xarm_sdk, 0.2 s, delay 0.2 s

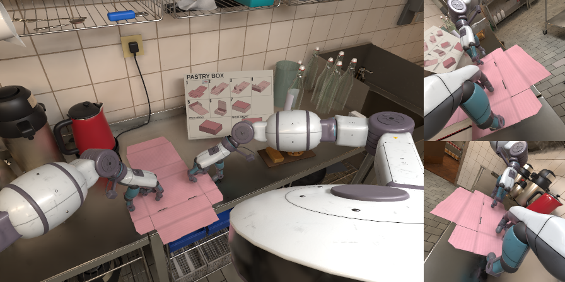R 694 -121 915, 4 15 -99, 23 96 16, 37, tips 22 18 141, 23 97 143, 8 54 93. L 683 116 925, 0 7 -100, -9 99 7, 48, tips 21 -11 153, 21 -105 154, 8 -54 93. Base. Camera 74 191 1700, 67 -37 -64, -46 -89 3
right.set_servo_cartesian([694.0, -121.1, 914.7, 170.9, 0.2, 166.4])
right.set_gripper_position(267)
right.move_thumb(22.0, 17.8, 141.4)
right.move_index(23.1, 96.8, 142.8)
right.move_middle(8.4, 54.3, 92.9)
left.set_servo_cartesian([683.0, 116.4, 925.4, 175.8, 0.6, -175.0])
left.set_gripper_position(346)
left.move_thumb(21.1, -10.9, 153.1)
left.move_index(21.2, -105.1, 154.5)
left.move_middle(8.4, -54.4, 93.3)
base.move(0.0, 0.0, 0.0)

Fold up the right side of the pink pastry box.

right.set_servo_cartesian([695.7, -120.5, 913.2, 171.0, 0.2, 166.4])
right.set_gripper_position(255)
right.move_thumb(23.7, 18.9, 141.7)
right.move_index(23.1, 97.0, 142.6)
right.move_middle(8.1, 54.0, 93.3)
left.set_servo_cartesian([682.9, 115.7, 915.1, 174.2, 0.3, -175.1])
left.set_gripper_position(383)
left.move_thumb(22.0, -10.3, 153.1)
left.move_index(21.4, -116.0, 153.9)
left.move_middle(8.7, -54.4, 93.2)
